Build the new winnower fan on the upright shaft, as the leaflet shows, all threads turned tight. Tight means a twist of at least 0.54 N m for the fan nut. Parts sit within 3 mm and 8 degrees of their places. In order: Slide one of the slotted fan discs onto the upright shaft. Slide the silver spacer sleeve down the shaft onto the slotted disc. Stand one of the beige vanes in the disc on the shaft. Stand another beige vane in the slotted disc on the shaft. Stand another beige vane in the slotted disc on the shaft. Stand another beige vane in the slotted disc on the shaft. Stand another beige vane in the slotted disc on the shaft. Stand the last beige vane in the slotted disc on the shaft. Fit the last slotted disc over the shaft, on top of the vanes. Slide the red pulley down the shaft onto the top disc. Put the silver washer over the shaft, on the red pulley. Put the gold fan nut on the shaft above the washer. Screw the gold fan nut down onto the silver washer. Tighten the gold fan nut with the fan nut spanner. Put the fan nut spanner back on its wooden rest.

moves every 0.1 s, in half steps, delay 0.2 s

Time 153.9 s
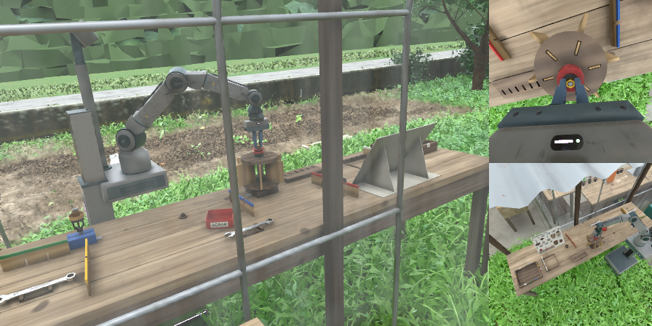C517 R508609665501600501402501478016e424523656

R500500498498630502500
R500500498500630500500
R500500498500630500500
R500500498498630502500
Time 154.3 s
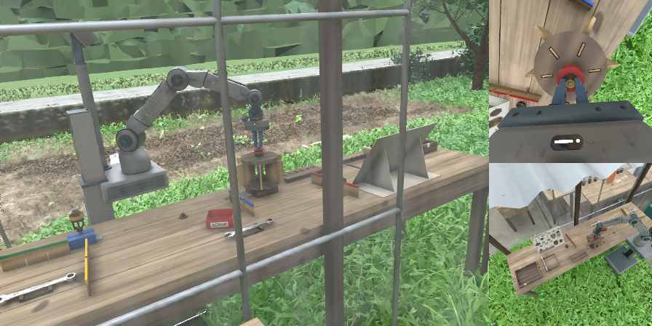C517 R508609665501600501422500563016e424522663

R500500498500630502500
R500500498500630502500
R498498496500632500500
R498498496498632500500
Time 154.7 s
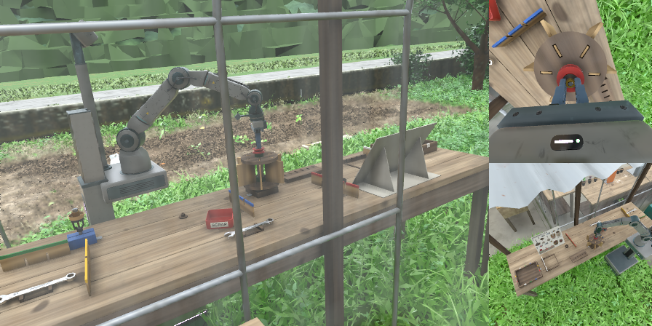C517 R508609665501600501501499600016e425522669

R498498496498630500500
R498498498500630500500
R498498498500630500500
R498498498500630502500
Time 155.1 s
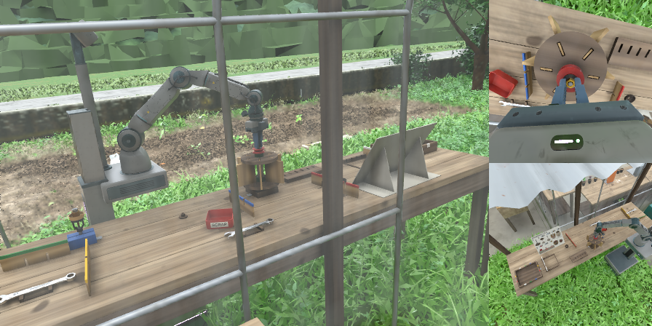C517 R508609664501600500579499562016e425523676

R498498498500630502500
R498498498500630500500
R498498498498630500500
R498498498498632500500
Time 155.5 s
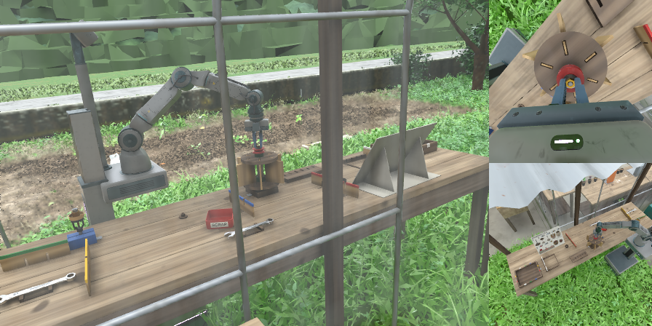C517 R508609664500600501597500477016e426525682

R498498498498632500500
R500498500500630500500
R500498500500630500500
R500498498500604500500
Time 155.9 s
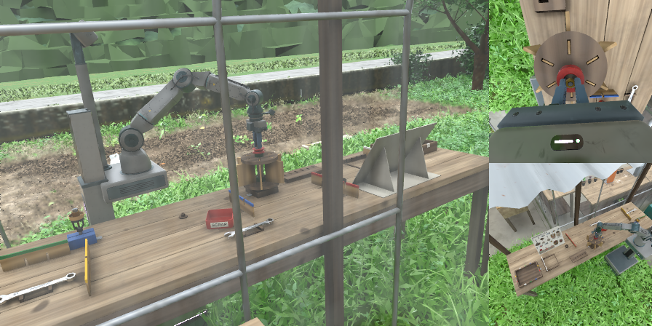C517 R507610665500600501542501409016e427527689

R500498498500556500500
hold
hold
hold
